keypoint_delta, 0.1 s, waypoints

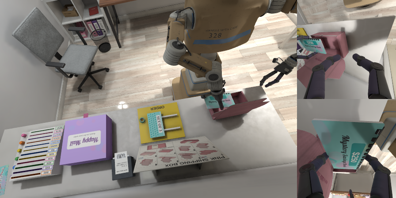R 337 858 391, 35 94 1, -11 4 99, 91, tips 0 -54 146, 0 54 147. L 605 817 463, -46 83 -31, 87 49 2, 31, tips 0 24 146, 0 -23 146. Base. Camera 1767, -11 89 44, 99 12 0

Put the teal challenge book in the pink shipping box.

R579508508491504512483506482t500509500i500486500 L500500500503502500496498500t500500501i500500500 B500500500
